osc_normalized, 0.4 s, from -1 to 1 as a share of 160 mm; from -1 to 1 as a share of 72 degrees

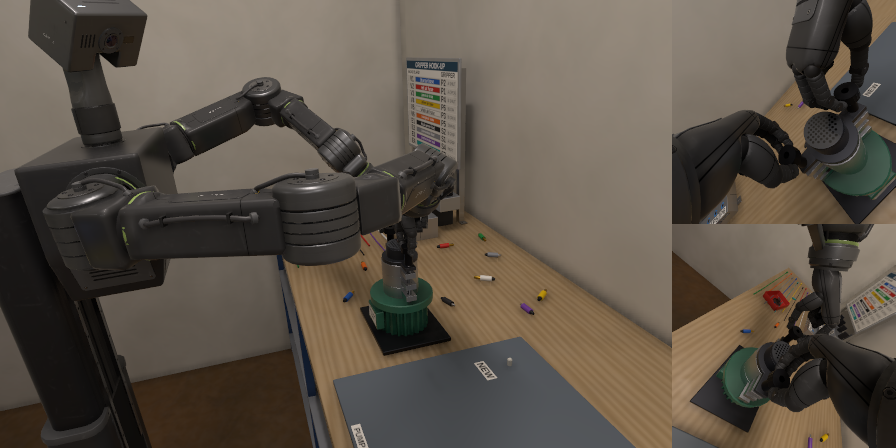R 563 -59 222, 0 -2 -100, 7 100 -2, 21, tips 13 23 104, 20 56 105, 5 57 105, -8 33 50, -18 33 45. L 562 51 221, -1 0 -100, -99 16 1, 20, tips 12 -23 104, 20 -56 105, 5 -55 105, -8 -33 49, -18 -33 44. Base. Camera 284 -818 604, 17 91 -37, 97 -22 -9

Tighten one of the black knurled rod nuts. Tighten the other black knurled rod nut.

[-0.007, 0.001, -0.003, 0.001, 0.005, -0.591, 0.87, 0.002, 0.047, -0.024, 0.001, -0.017, -0.006, 0.001, -0.018, -0.006, 0.001, 0.006, -0.008, 0.000, 0.000, 0.000, 0.002, 0.001, -0.001, 0.005, 0.003, -0.596, 0.89, 0.005, 0.005, 0.006, -0.003, 0.007, -0.005, -0.006, 0.003, -0.003, 0.000, -0.001, -0.006, 0.000, 0.000, 0.000, 0.000, 0.000, 0.000]
